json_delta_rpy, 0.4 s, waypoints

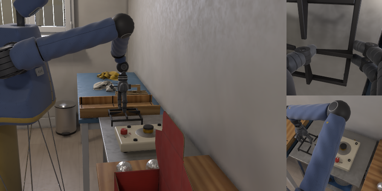R 553 284 95, 5 -16 -99, -26 95 -17, 68, tips 0 -46 176, 15 45 178, -15 45 178. Camera 776 -1633 768, -5 96 -29, 100 6 3

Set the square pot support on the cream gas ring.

{"arm": {"position": {"x": 41.1, "y": -58.6, "z": 60.2}, "rotation": {"roll": -1.0, "pitch": -0.2, "yaw": -0.5}, "grip": 0.35, "thumb": {"thumb_x": 0.0, "thumb_y": 41.5, "thumb_z": -12.9}, "index": {"index_x": 0.0, "index_y": -33.1, "index_z": -7.9}, "middle": {"middle_x": 0.0, "middle_y": -33.1, "middle_z": -7.9}}}
